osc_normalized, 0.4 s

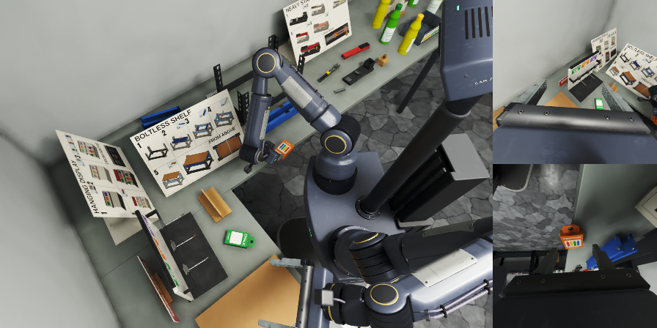R 258 -317 73, -47 -47 -75, 70 -72 2, 68. L 357 278 478, 83 -25 -50, -29 -96 0, 110. Base. Camera 392 352 1149, -1 -50 -87, -100 8 -3

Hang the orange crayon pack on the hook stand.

[-0.155, -0.120, -0.139, -0.037, 0.053, -0.003, -0.23, -0.001, -0.003, 0.001, 0.000, 0.000, 0.000, -1.00, 0.000, 0.000, 0.000]
